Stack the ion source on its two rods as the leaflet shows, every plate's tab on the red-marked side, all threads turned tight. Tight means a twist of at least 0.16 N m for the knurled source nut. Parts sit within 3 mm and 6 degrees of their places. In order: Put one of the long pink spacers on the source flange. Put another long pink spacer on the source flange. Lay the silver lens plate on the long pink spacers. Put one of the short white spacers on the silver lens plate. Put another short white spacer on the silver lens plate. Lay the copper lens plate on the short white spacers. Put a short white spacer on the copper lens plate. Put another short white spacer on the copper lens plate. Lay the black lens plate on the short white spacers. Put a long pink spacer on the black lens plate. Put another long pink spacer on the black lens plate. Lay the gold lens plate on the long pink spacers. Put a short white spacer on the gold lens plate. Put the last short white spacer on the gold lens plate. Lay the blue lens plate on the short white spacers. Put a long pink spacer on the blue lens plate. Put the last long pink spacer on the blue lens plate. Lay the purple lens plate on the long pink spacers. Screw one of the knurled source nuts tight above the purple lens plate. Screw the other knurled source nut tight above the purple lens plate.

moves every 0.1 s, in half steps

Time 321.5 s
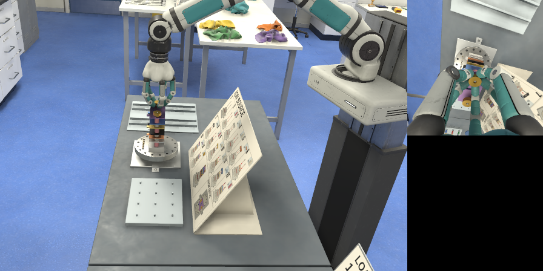C530 R472649563500600500575500434021t500482647i517494647m511515647r489515646l482495647e565544573

R502498500500606500500i485505491r508487491
R502496500500606500500i486505492r508487492l515504492
R502496500500606500500t500510495m490487491l515505492
R502496502500606500500
R502496502500606500500
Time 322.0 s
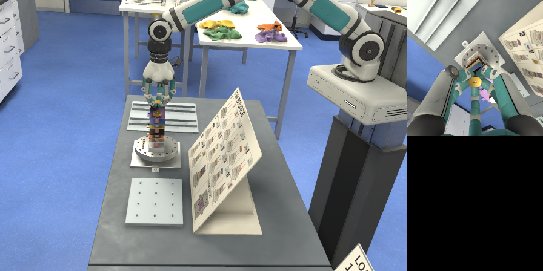C530 R472649563500600500487500401020t500482646i517494646m511514647r490515646l483494646e565544573

R502496502502606500500
R502496502502606500500
R502496502500606500500
R502496502500606502500
R502496502500606502500
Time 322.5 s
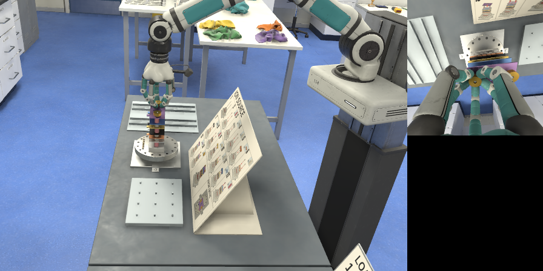C530 R472649563500600500410500456020t500482646i517494646m511514647r490515646l483494646e565544573

R502496502500606500500
R502496502500606500500
R502496502500606500500
R502496502500606500500
R502496502500606500500i486506492r506487492
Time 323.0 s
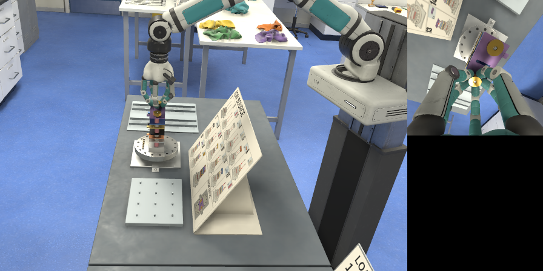C530 R472649563500600500414500551020t500482646i517494646m511514647r490515646l483494646e565544573

R502496502500606502500
R502496502500606502500
R502496502500606500500
R502496502500606500500
R502496502500606500500
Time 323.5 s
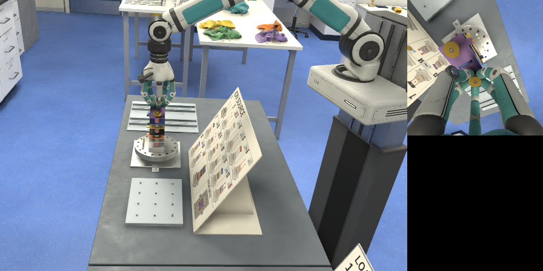C530 R472649563500600500485500599020t500482646i517495646m510514646r489515646l483494647e565544573

R502496502500606502500
R502496502500606502500
R502496502500606500500
R502496502500606500500
R502496500500606500500
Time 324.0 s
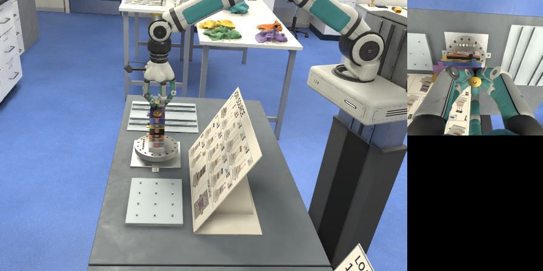C530 R472649563500600500580500560020t500482646i517495646m510514646r489515646l482494647e565544573

R502496500500586500500
R502496500500546500500
hold
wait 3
R502494500
hold
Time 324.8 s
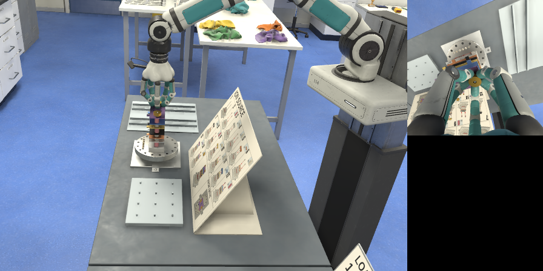C530 R472649563500600500594500534020t500482646i517495646m510515647r489515646l482494647e565544573

Rm491487492r508488492l515507491
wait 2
Rt500506497i492503496m495492496r504493496l508504496
Rt500501500i499500500m499499500r500499500l501500500
Rt500499500i501500500m500500499r499500500l500499500
R502494500500494500500t500499500l499499500
R502496500500458500500t500499499i500500499m500500499r500500499
R502498500500418500500t500499499i501500499m500500499r500501499l499500499
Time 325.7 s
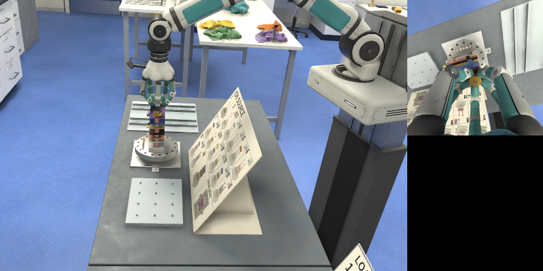C530 R472648563500600500589500545024t500480646i519494647m511517647r488516647l481493647e565544573

R504498500500398500500t500496499i504498499m502503499r498503499l496499499
R502498500500394500500t500496500m503503499r498504499
R502498502500394500500t500497500r498503500l497499500
R502500502500394500500t500499501i501499501r499501501
R504498502498394500500
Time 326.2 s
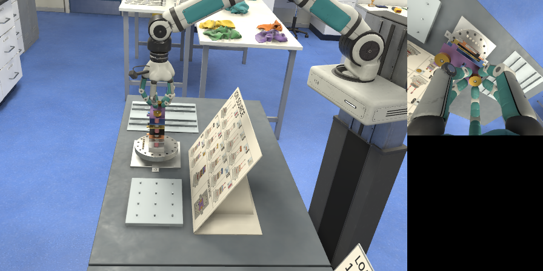C530 R472648563500600501513499599032t500476646i523493646m514520646r486520646l478492646e565544573

R504498502498394500500t500499501i500500501
R502498502500394500500l499500500
R502498500500394500500
R502498500500394500500
R502498502500394500500
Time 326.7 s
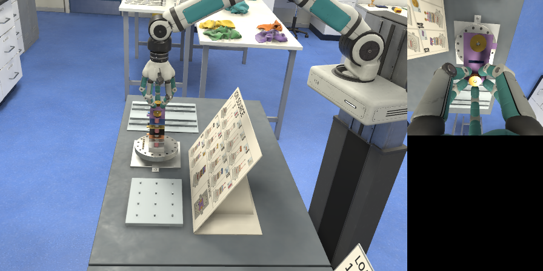C530 R472648563500600500425500566033t500476647i523493647m514520646r486519646l477492646e565544573

R502498502500394500500
R502498500500394500500
R502498500500394500500
R502498500500394500500
R502498502500394500500
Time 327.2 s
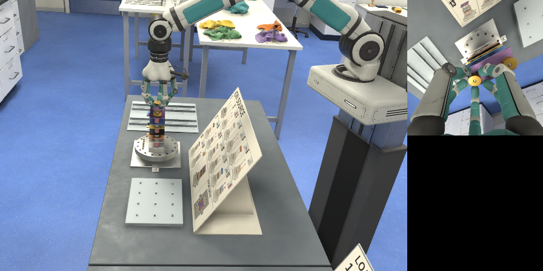C530 R472648563500600500404500473033t500476647i523493647m514520646r486519646l477492646e565544573

R502498502500394500500
R502498500500394500500
R502498500500394500500
R502498500500392500500
R502498502500394500500
